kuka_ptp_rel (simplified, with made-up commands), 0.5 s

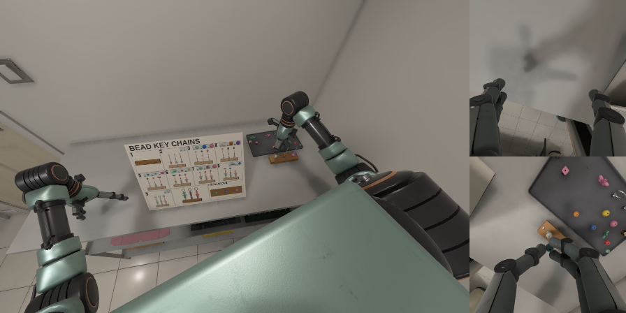R joints 10 44 105 47 -111 73, 443 -422 917, 0 0 -100, 47 -88 0, 3, tips 0 -11 146, 12 10 147, -12 9 147. L joints 23 17 90 17 -113 90, 522 340 876, 0 0 -100, 0 -100 0, 126, tips 0 75 145, 12 -74 147, -12 -74 147. Torso joints 734. Base. Camera 119 -33 1486, 52 -26 -81, -44 -90 0

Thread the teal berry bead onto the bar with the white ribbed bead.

R: PTP_REL {A1 -1.63, A2 -2.32, A3 -2.24, A4 -3.24, A5 2.79, A6 -2.20}
R: GRIP(0.0)
